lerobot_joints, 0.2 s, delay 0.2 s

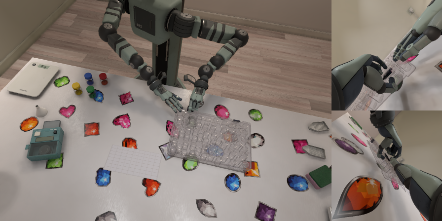R joints 85 -23 77 64 13 10 -81, 402 377 6, 8 47 -88, 26 84 48, 24, tips 47 87 62, 22 120 83, 4 128 85, -15 121 82. L joints 101 123 70 134 14 29 -90, 398 475 46, 52 12 -85, -81 -25 -53, 17, tips 15 -18 92, 15 -59 91, 5 -37 57, -9 -35 51. Torso joints 538. Camera 948 672 827, -50 -30 -81, -57 82 5
{"right_j1.pos": 85.1, "right_j2.pos": -22.7, "right_j3.pos": 76.9, "right_j4.pos": 63.7, "right_j5.pos": 12.9, "right_j6.pos": 9.8, "right_j7.pos": -81.0, "right_grip.pos": 30, "right_thumb_x.pos": 46.8, "right_thumb_y.pos": 87.2, "right_thumb_z.pos": 62.2, "right_index_x.pos": 22.5, "right_index_y.pos": 119.6, "right_index_z.pos": 82.7, "right_middle_x.pos": 3.9, "right_middle_y.pos": 128.2, "right_middle_z.pos": 85.4, "right_ring_x.pos": -14.7, "right_ring_y.pos": 121.4, "right_ring_z.pos": 82.1, "left_j1.pos": 101.2, "left_j2.pos": 123.3, "left_j3.pos": 70.2, "left_j4.pos": 133.8, "left_j5.pos": 14.0, "left_j6.pos": 28.9, "left_j7.pos": -90.4, "left_grip.pos": 21, "left_thumb_x.pos": 14.6, "left_thumb_y.pos": -18.3, "left_thumb_z.pos": 91.7, "left_index_x.pos": 15.3, "left_index_y.pos": -58.5, "left_index_z.pos": 90.8, "left_middle_x.pos": 5.1, "left_middle_y.pos": -37.1, "left_middle_z.pos": 57.3, "left_ring_x.pos": -8.7, "left_ring_y.pos": -35.4, "left_ring_z.pos": 50.7, "t1.pos": 537.6}

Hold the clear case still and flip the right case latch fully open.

{"right_j1.pos": 85.2, "right_j2.pos": -23.2, "right_j3.pos": 76.9, "right_j4.pos": 63.0, "right_j5.pos": 14.0, "right_j6.pos": 9.1, "right_j7.pos": -80.7, "right_grip.pos": 30, "right_thumb_x.pos": 46.6, "right_thumb_y.pos": 87.2, "right_thumb_z.pos": 62.7, "right_index_x.pos": 22.6, "right_index_y.pos": 121.6, "right_index_z.pos": 77.6, "right_middle_x.pos": 2.8, "right_middle_y.pos": 126.7, "right_middle_z.pos": 88.3, "right_ring_x.pos": -13.5, "right_ring_y.pos": 117.0, "right_ring_z.pos": 86.6, "left_j1.pos": 101.2, "left_j2.pos": 123.3, "left_j3.pos": 70.1, "left_j4.pos": 133.7, "left_j5.pos": 14.0, "left_j6.pos": 28.9, "left_j7.pos": -90.5, "left_grip.pos": 37, "left_thumb_x.pos": 12.6, "left_thumb_y.pos": -11.3, "left_thumb_z.pos": 90.7, "left_index_x.pos": 13.3, "left_index_y.pos": -67.8, "left_index_z.pos": 91.5, "left_middle_x.pos": 5.1, "left_middle_y.pos": -37.1, "left_middle_z.pos": 61.3, "left_ring_x.pos": -8.7, "left_ring_y.pos": -34.4, "left_ring_z.pos": 54.7, "t1.pos": 537.4}
